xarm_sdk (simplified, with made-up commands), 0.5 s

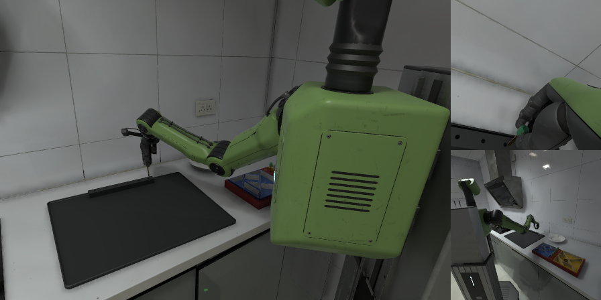R 583 -528 96, 0 0 -100, 40 -92 0, 5, tips 14 37 125, 24 58 126, 6 56 125, -10 42 57. Base. Camera 164 415 550, 11 -93 -36, -99 -14 6
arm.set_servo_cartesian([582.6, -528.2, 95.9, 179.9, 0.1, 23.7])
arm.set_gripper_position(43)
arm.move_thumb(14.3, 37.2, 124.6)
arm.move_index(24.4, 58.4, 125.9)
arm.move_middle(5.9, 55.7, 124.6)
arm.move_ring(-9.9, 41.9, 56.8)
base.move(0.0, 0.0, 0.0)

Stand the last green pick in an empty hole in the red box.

arm.set_servo_cartesian([519.9, -533.0, 149.3, 179.4, 0.5, 7.4])
arm.set_gripper_position(0)
arm.move_thumb(17.3, 47.7, 121.6)
arm.move_index(22.5, 50.7, 123.2)
arm.move_middle(6.4, 53.5, 123.1)
arm.move_ring(-9.9, 42.8, 55.8)
